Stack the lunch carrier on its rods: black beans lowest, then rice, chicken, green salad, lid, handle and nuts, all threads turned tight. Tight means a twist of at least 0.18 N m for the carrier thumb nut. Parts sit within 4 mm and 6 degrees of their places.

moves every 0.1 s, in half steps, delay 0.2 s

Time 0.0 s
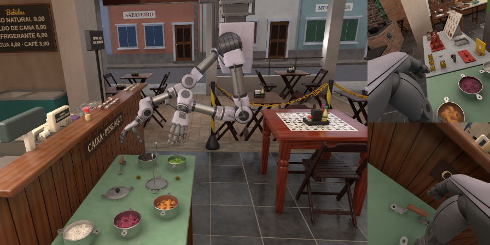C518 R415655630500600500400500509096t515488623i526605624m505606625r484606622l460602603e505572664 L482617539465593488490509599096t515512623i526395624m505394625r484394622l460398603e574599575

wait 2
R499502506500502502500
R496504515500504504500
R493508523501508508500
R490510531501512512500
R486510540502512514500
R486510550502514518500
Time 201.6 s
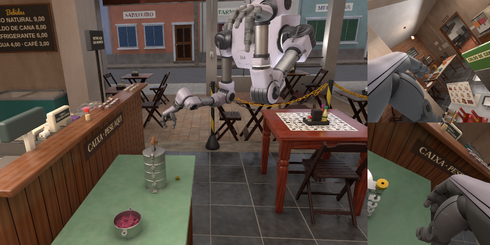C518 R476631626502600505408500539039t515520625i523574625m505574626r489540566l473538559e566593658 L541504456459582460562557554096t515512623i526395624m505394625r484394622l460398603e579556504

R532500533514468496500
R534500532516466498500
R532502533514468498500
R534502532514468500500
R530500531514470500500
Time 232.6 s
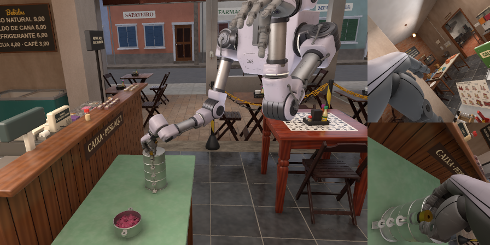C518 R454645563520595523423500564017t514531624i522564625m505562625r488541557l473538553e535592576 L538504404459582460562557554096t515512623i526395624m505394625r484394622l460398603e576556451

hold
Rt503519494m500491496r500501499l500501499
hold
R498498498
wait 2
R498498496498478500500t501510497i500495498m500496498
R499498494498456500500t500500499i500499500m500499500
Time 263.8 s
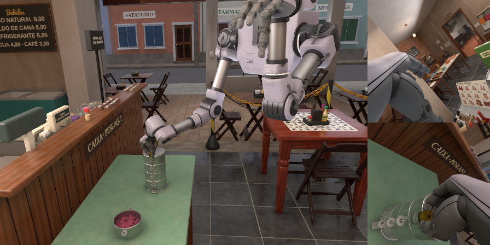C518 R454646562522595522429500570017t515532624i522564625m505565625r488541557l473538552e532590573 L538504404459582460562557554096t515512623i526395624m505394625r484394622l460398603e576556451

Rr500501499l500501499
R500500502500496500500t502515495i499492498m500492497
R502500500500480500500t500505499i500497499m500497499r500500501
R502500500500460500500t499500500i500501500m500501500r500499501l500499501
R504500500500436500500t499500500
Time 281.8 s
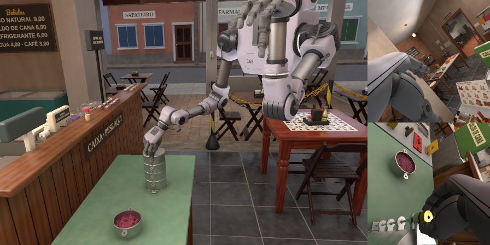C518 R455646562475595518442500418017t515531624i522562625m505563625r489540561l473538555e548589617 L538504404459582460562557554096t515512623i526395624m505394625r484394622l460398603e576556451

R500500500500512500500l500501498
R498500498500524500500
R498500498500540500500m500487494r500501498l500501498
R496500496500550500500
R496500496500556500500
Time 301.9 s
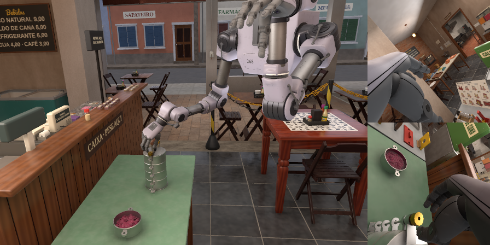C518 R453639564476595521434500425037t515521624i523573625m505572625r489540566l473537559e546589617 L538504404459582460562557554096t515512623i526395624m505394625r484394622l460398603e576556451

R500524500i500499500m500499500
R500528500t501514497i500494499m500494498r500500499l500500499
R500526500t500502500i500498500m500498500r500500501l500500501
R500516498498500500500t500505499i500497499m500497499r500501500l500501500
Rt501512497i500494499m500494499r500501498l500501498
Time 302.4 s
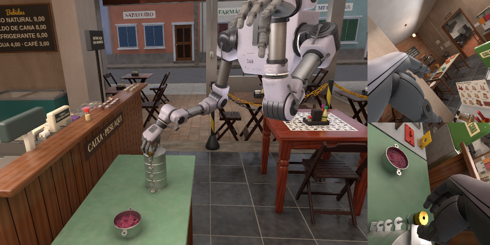C518 R453644564477595521434500425029t515526624i523570625m505570625r489540566l473537559e547589616 L538504404459582460562557554096t515512623i526395624m505394625r484394622l460398603e576556451

Rt502520494i499490498m500491497r500500497l500500497
Rt501515496i499494499m500494498r500500497l500500498
R498498498t500499501i500502501m500501501r500499502l500499502
Rt501513497i500496499m500494499r500500501l500500501
Rt503526490i499489497m500488496r500501498l500501498
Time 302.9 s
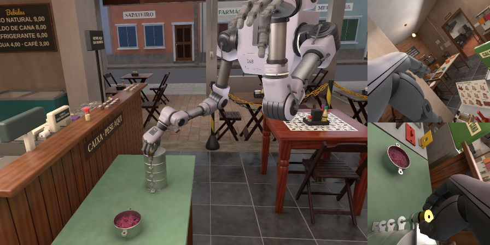C518 R453646564477595520434500425020t516530623i522565625m505565624r489540564l473537558e547590615 L538504404459582460562557554096t515512623i526395624m505394625r484394622l460398603e576556451

Rt503532486i499486495m500486494r500500497l500500497
Rt503533485i499485495m500484493r500500497l500500498
Rt503532486r500500497l500500498
Ri499485495l500500498
Rr500501497
Rr500501497l500501498
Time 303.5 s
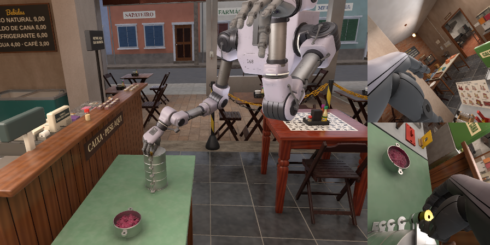C518 R453646564477595520434500425016t516532623i522563624m505564624r489541560l473538555e547590615 L538504404459582460562557554096t515512623i526395624m505394625r484394622l460398603e576556451

R498498498500500500500
R498498498500510500500
R496500498500524500500t503532485r500501499l500501498
R496500496500540500500
R496498496500550500500
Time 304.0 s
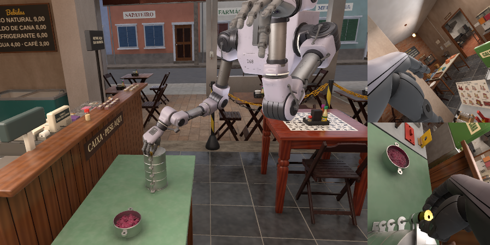C518 R453646564478595521431500427016t515532623i522563624m505564624r488542557l473539552e548590614 L538504404459582460562557554096t515512623i526395624m505394625r484394622l460398603e576556451

R496498496502556500500
R496500498502558500500
R496500498502558502500t510532485i499489496m500481492
R496498500502558500500
R498498500502558500500
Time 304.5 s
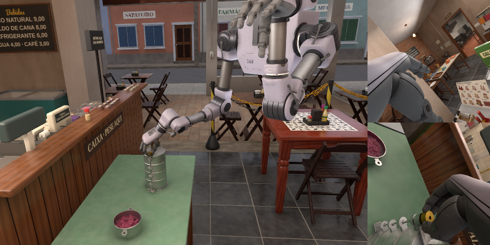C518 R452646563491595529404500470015t509533623i522560624m505566625r488543556l472540551e549594597 L538504404459582460562557554096t515512623i526395624m505394625r484394622l460398603e576556451

R498500500500556500500t513532485m500479491
R500500500500540500500
R500500504502528498500t508529486i499491497m500475489
R501502506502522498500t501521490i499492497
R503502506502520500500
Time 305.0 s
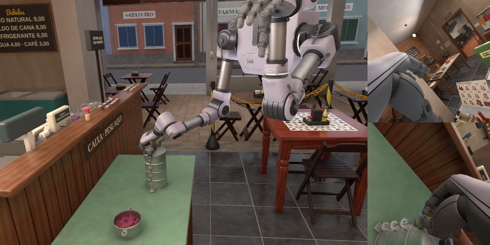C518 R452645562504595530401499515004t519541621i521554622m505567625r488543556l472540551e544594586 L538504404459582460562557554096t515512623i526395624m505394625r484394622l460398603e576556451

R503502506502520500500
R503504506500522500500t503525489i500494498m500475489
R501504506500536498500
R501504506502550498500t502528486i499494498m500479491
R499504506502556500500t501527486i499490496m500484493
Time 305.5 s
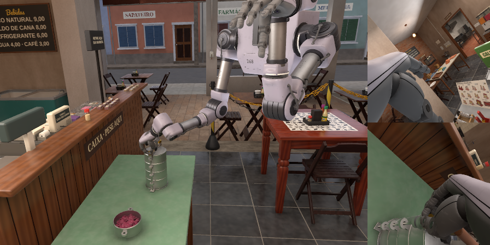C518 R451645562509595529405499532002t517540622i521551621m505564625r488543556l472540551e541593582 L538504404459582460562557554096t515512623i526395624m505394625r484394622l460398603e576556451

R498502502500554500500i499486494m500496499l500501500
R496500500500546500500t499489504i500505502m500511507r500499502l500500502
R500500500500526498500t499492504i500501501r500497510l501498509
Rt499495504i500499501
R500500502t499500502i500497501r500499507
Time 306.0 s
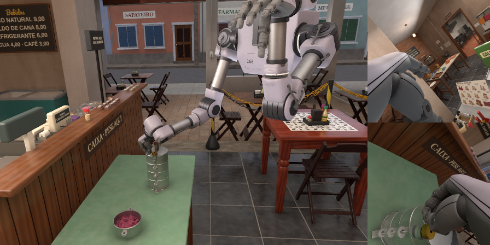C518 R451646563522595521432499573000t517545621i521557624m505549621r488542557l472540552e529589573 L538504404459582460562557554096t515512623i526395624m505394625r484394622l460398603e576556451

Ri500496500
R500500500t500494500i500502500m500501500
Rt500490500i501506500m500505500
Rt500488500i501510500m500508500
Rt499485500i501511500m500510500
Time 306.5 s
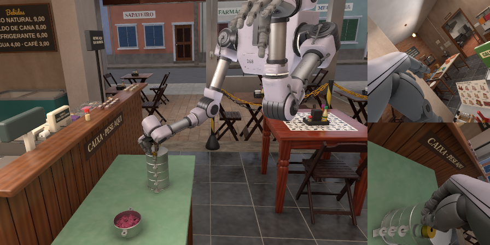C518 R451646563523595521433500574000t515541625i521555625m505557625r489540566l473538560e529589573 L538504404459582460562557554096t515512623i526395624m505394625r484394622l460398603e576556451

Rt499484500i501509500m500509500
Rt499487499
Rt500497500
Rt500502500
hold
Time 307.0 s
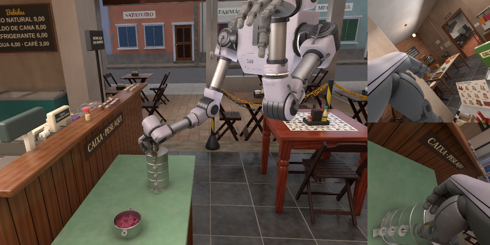C518 R452646563523595521433500574034t515520624i522569625m505570625r489540566l473538560e529589573 L538504404459582460562557554096t515512623i526395624m505394625r484394622l460398603e576556451

hold
R500484500t500501500
R500468500
R500462500
R500468500
R500480500
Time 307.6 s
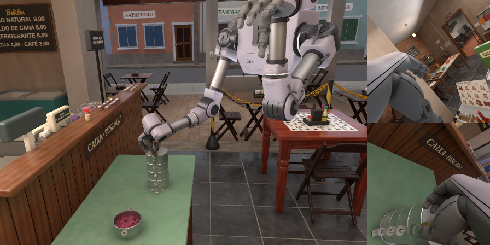C518 R452641563523595521433500574031t515524624i522569625m505570625r489540566l473538560e529589573 L538504404459582460562557554096t515512623i526395624m505394625r484394622l460398603e576556451

hold
hold
hold
Rt500497500i500503500m500503500
hold
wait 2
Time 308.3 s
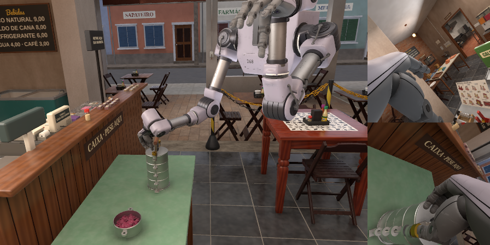C518 R452638563523595521433500574034t515522624i523571625m505571625r489540566l473538560e529589574 L538504404459582460562557554096t515512623i526395624m505394625r484394622l460398603e576556451

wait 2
R500500500500494500500
R502500500500486500500
R506502499500478500500
R506502499500470500500
R506502499500466500500
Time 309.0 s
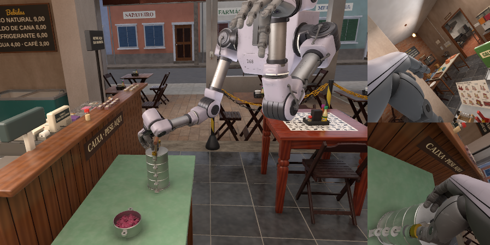C518 R452638563522595522429500571037t515521624i523572625m505573625r489540566l473538560e531590574 L538504404459582460562557554096t515512623i526395624m505394625r484394622l460398603e576556451

R506502499500464500500
R506502499500462500500
R506502501500464500500
R506500501498464500500
R506500501498464500500
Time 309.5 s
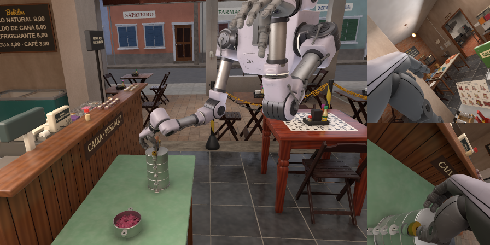C518 R453638563513595529409500541037t515521624i523572625m505573625r489540566l473538560e541593581 L538504404459582460562557554096t515512623i526395624m505394625r484394622l460398603e576556451

R506502501500464500500
R506502501500464500500
R506502499500464500500
R506502499500466500500
R506502501498464500500
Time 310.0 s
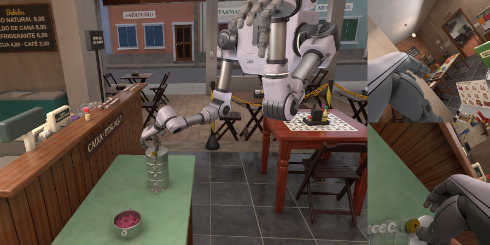C518 R454638563504595531401500511037t515521624i523572625m505573625r489540566l473538560e546594588 L538504404459582460562557554096t515512623i526395624m505394625r484394622l460398603e576556451

R506502503498464500500
R506502501500464500500
R506502499500464500500
R506500501498464500500
R506500503498464500500
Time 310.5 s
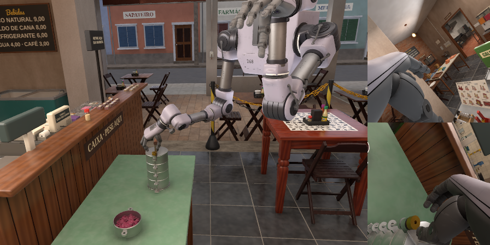C518 R456639563492595530404500473037t515521624i523572625m505573625r489540566l473538560e552594600 L538504404459582460562557554096t515512623i526395624m505394625r484394622l460398603e576556451

R506502503500464500500
R506502501500466500500
R506500499498466500500
R506502501500464500500
R504502504500464500500
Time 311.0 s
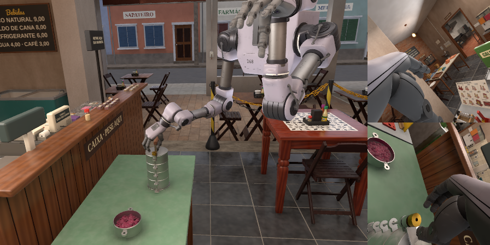C518 R457639564483595526417500445037t515521624i523572625m505573625r489540566l473538560e553592609 L538504404459582460562557554096t515512623i526395624m505394625r484394622l460398603e576556451

R504502504500466498500
R504500502498470498500
R504500502498478500500
R502500502500488500500
R500500500
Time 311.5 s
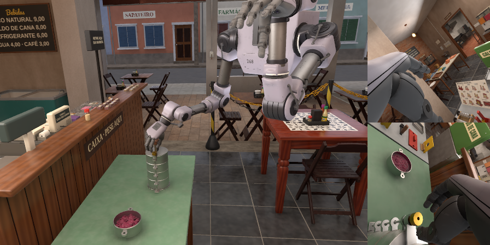C518 R458639564475595519440500420037t515521624i523572625m505573625r489540566l473538560e550587621 L538504404459582460562557554096t515512623i526395624m505394625r484394622l460398603e576556451

hold
hold
hold
R500512500t500504500i500496500m500497500
R500524500500498500500i500498500m500499500
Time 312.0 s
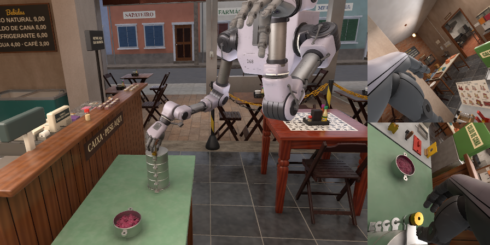C518 R458639564475595518443500418037t515521624i523572625m505573625r489540566l473538560e549587622 L538504404459582460562557554096t515512623i526395624m505394625r484394622l460398603e576556451

R502530500t501514497i499493498m500494498r500500498l500500498
R500526500t500501500i500499500m500498500r500501500l500499500
R500516500t500504500i500497500m500497500r500500499
Rt501511497i500494499m500495499r500500498l500500498
Rt502519494i499490497m500491497r500500497
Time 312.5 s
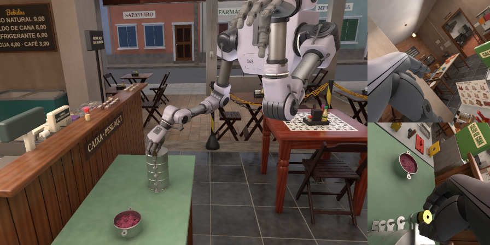C518 R458646564475595518444500417026t515527624i522568625m505569625r489540565l473537559e550588619 L538504404459582460562557554096t515512623i526395624m505394625r484394622l460398603e576556451

Rt499495501i500503501m500501501r500500501l500500501
Rt500500501i500500501m500501501l500500502
Rt501514496i499493498m500494498r500500501l500501500
Rt503529488i499485495m500487494r500500497l500500497
Rt504532486i499485494m500486494
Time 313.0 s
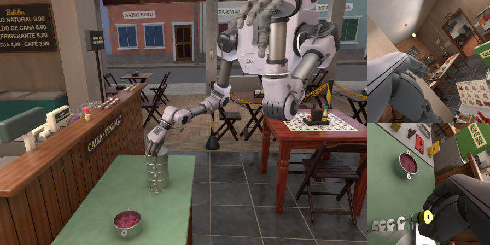C518 R458646564474595518444500417023t515529624i522566625m505566625r489540565l473537559e550588620 L538504404459582460562557554096t515512623i526395624m505394625r484394622l460398603e576556451

Rt503525490i499487496m500489496r500500497l500500498
Rr500500497l500500498
Rt504528488i499485495m500488495l500500498
Rt505532486i499483494m500486494r500501497l500500498
Rr500501497l500501498
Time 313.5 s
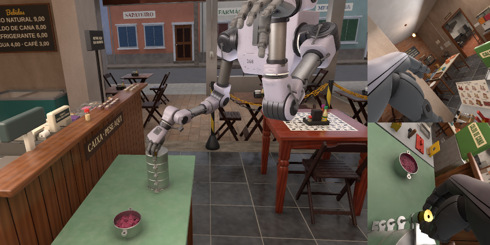C518 R458646564475595518444500417017t514532623i522564625m505563624r489540560l473538555e550588620 L538504404459582460562557554096t515512623i526395624m505394625r484394622l460398603e576556451

R500498498500502500500l500501498
R500498498500512500500t505529488i499485495m500488495r500501498l500501498
R500500496500526500500t504522492i499489497m500491497
R498500496500540500500t504524491i499488496m500490496r500501499l500501499
R498500496500552500500t506528489i499487496m500488495r500501499
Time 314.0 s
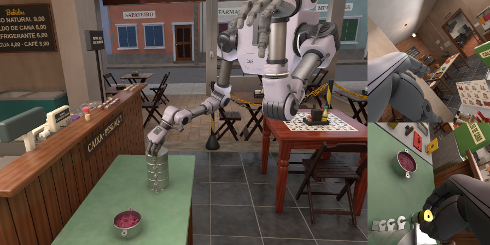C518 R458646564476595520436500423017t513531623i522564625m505564624r488542557l473539552e552589617 L538504404459582460562557554096t515512623i526395624m505394625r484394622l460398603e576556451

R496500496500556500500t507531486i499486495m500486494l500501499
R496500498502558500500t507532485i499486495m500485493
R496500498502556500500m500484493
R498500500502558500500t507530486m500482492
R498500502502558500500
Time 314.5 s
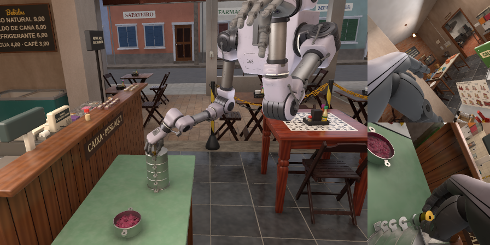C518 R458646563490595528406500465015t512533623i522560624m505566625r488543556l472540551e554594601 L538504404459582460562557554096t515512623i526395624m505394625r484394622l460398603e576556451

R498500502502558500500t510530486i499490496
R498502504502558500500t506527487i499491497m500477490
R498500502500558500500t501517493
R498502504502556498500t501521490i500494498m500481493
R498500504502556498500t501521489i499492497
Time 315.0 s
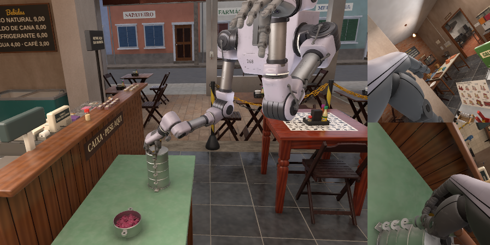C518 R458646562506595529402500518000t519543620i521554622m505561624r488543556l472540551e549595586 L538504404459582460562557554096t515512623i526395624m505394625r484394622l460398603e576556451

R498500504502556500500t502521489i499488496m500490496
R498500500500554500500t501514494i499490497m500497500
R498502500500548500500t498488505i500505502m500509505r500497511l501498509
R500502500500532498500t499491505i500501501
Rt499495504i500499501
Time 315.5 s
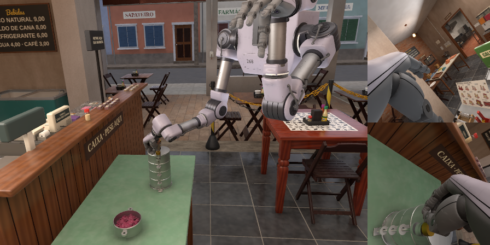C518 R457645563520595523423500564000t516547620i521557624m505553622r488542558l473539552e538592576 L538504404459582460562557554096t515512623i526395624m505394625r484394622l460398603e576556451

R500500500500502500500r500500502
Rt499502501i500496500m500501501
Ri500496500
R500500500t499492500i500503500m500499500
Rt499486500i501507500m500502500
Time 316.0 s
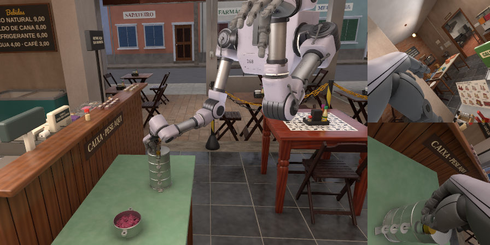C518 R457645563521595522427501568000t516543624i521555625m505560625r489540566l473538560e537592575 L538504404459582460562557554096t515512623i526395624m505394625r484394622l460398603e576556451

Rt499481499i501512500m500505500
Rt500484500i501511500m500509500
Rt500492500i501508500m500508500
Rt500498501
hold
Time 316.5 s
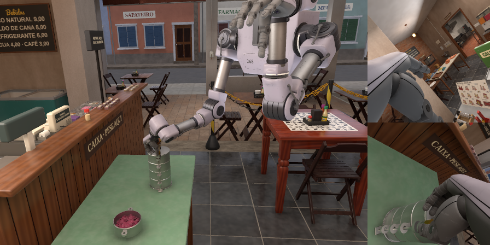C518 R457645563521595522427501568030t515523624i522568625m505568625r489540566l473538560e537592575 L538504404459582460562557554096t515512623i526395624m505394625r484394622l460398603e576556451

Rt500501500
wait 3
R500484500
R500468500
R500462500
R500466500
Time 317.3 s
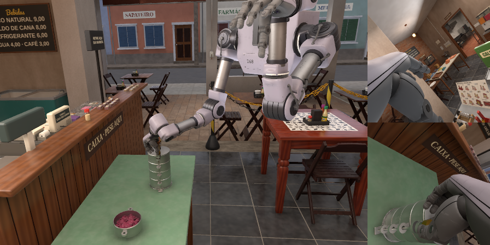C518 R457643563521595522427501568031t515524624i522569625m505570625r489540566l473538560e537592575 L538504404459582460562557554096t515512623i526395624m505394625r484394622l460398603e576556451

R500480500
hold
hold
Rt500498500i500502500m500502500
Rt500497500i500503500m500503500
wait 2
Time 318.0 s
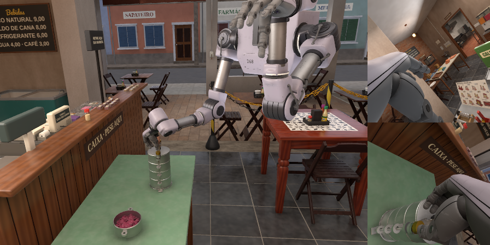C518 R457637563521595522427501568033t515523624i523570625m505571625r489540566l473538560e537592576 L538504404459582460562557554096t515512623i526395624m505394625r484394622l460398603e576556451

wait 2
R500500500500498500500
R500500500500490500500
R502500502500482500500
R506502501500474500500
R506502501500466500500
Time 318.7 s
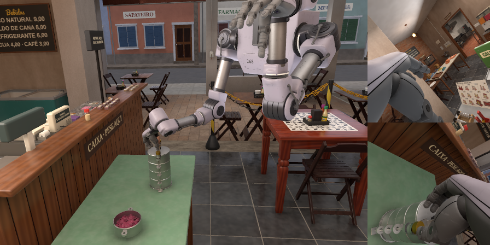C518 R457637563520595523423501564037t515521624i523572625m505573625r489540566l473538560e538592577 L538504404459582460562557554096t515512623i526395624m505394625r484394622l460398603e576556451

R506502501500464500500
R504502502500464500500
R504502502500464500500
R506502501500464500500
R506502503500462500500
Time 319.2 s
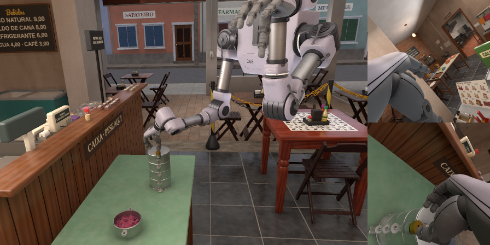C518 R459638563512595528407501537037t515521624i523572625m505573625r489540566l473538560e546594583 L538504404459582460562557554096t515512623i526395624m505394625r484394622l460398603e576556451

R506502503498464500500
R504500502498464500500
R504500502500464500500
R506502501500464502500
R506502503500464500500
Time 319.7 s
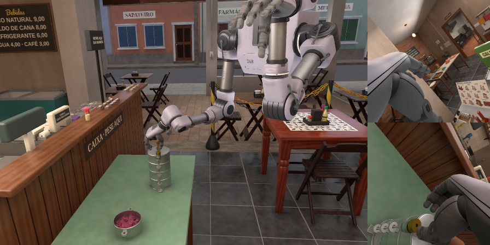C518 R460638564502595531400501502037t515521624i523572625m505573625r489540566l473538560e553595592 L538504404459582460562557554096t515512623i526395624m505394625r484394622l460398603e576556451

R506502503498464500500
R504500502498464500500
R506502503500464500500
R504502504500464500500
R504502504500464500500
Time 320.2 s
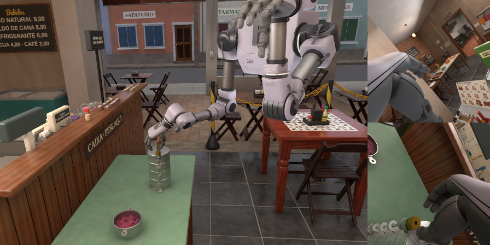C518 R461639564491595529405501467037t515521624i523572625m505573625r489540566l473538560e557593603 L538504404459582460562557554096t515512623i526395624m505394625r484394622l460398603e576556451

R506502503498464500500
R506502503498464500500
R504500504500464500500
R504502504500464500500
R504502504498464500500
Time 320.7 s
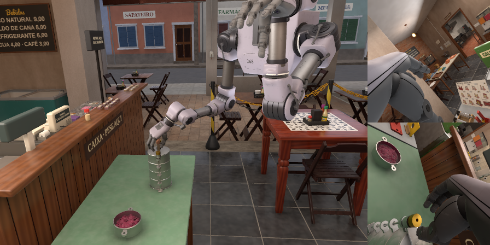C518 R462639565481595524422500437037t515521624i523572625m505573625r489540566l473538560e556590615 L538504404459582460562557554096t515512623i526395624m505394625r484394622l460398603e576556451

R504502504500464498500
R504500504500466500500
R502500502498474500500
R502500502500482498500
R500500500
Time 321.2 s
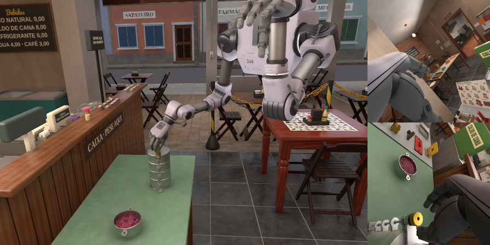C518 R463639565474595518445500417037t515521624i523572625m505573625r489540566l473538560e553586625 L538504404459582460562557554096t515512623i526395624m505394625r484394622l460398603e576556451

R500500502500498500500
hold
hold
R500514498t500502500i500498500m500498500
R502528500i500499500m500499500
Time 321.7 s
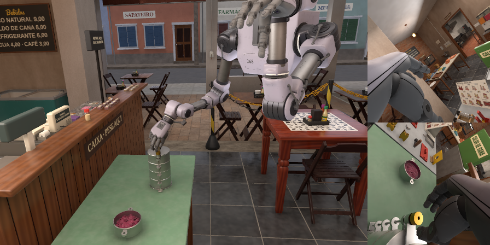C518 R463639566473595515452500412037t515521624i523572625m505573625r489540566l473538560e551584628 L538504404459582460562557554096t515512623i526395624m505394625r484394622l460398603e576556451

R502530500498500500500t501509499i500496500m500496499r500500499l500500499
R500526500t500501500i500499500m500499500r500501500l500499500
R500516498t500503500i500498500m500498500
Rt500510498i500494499m500494499r500500498l500500499
Rt499500500i500499500m500499500r500499500l500501500
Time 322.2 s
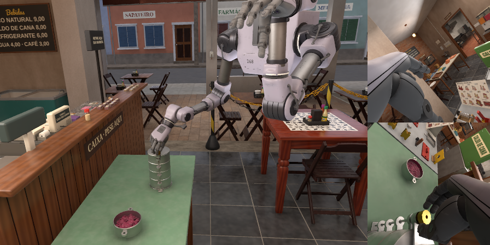C518 R463646566473595514452500412029t516526624i522570625m505570625r489540566l473537559e552586625 L538504404459582460562557554096t515512623i526395624m505394625r484394622l460398603e576556451

hold
Ri500500501m500500501l500500501
Ri500496500m500496500
Rt500499500i499495500m500495500
Ri499494500m500495500
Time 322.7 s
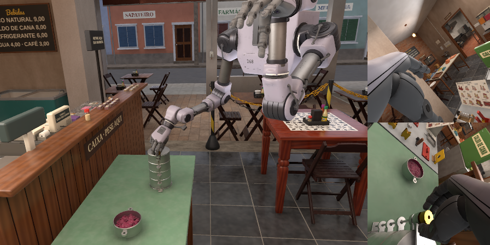C518 R463646565473595514452500412027t515526624i522567626m505568625r489539566l473538560e552586625 L538504404459582460562557554096t515512623i526395624m505394625r484394622l460398603e576556451

Ri500499500m500495500
Rt501505499i500496499m500497499
Rt502519495i499490496m500492496r500501498l500500498
Rt503531489i499484494m500486493r500500497
Rt504533487i499482493m500484492r500500497l500500497
Ri498480493m500483492r500500497
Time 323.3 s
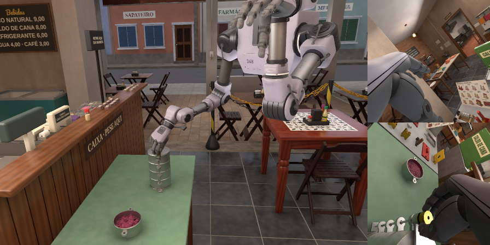C518 R463646565473595514452500412018t515529623i522563625m505562625r489540565l473538559e552586625 L538504404459582460562557554096t515512623i526395624m505394625r484394622l460398603e576556451

Rt505532486r500500497l500500498
Rr500500497l500500498
Rr500501497l500500498
R502500502500502500500
R500500500500512500500i498480492r500501498l500501498
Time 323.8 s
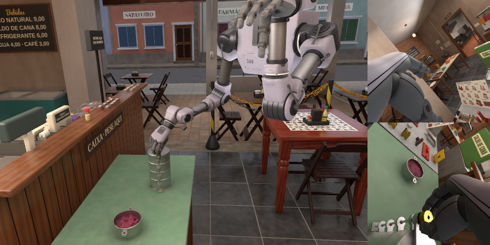C518 R463646565473595514452499412017t514530624i522562626m505562625r489540560l473538555e552586625 L538504404459582460562557554096t515512623i526395624m505394625r484394622l460398603e576556451

R500500500500524500500
R500500498502540500500r500501498l500501498
R498500498502552500500
R498500498502556500500
R496500500502556500500t507532486i499483493m500482491r500501499l500501499
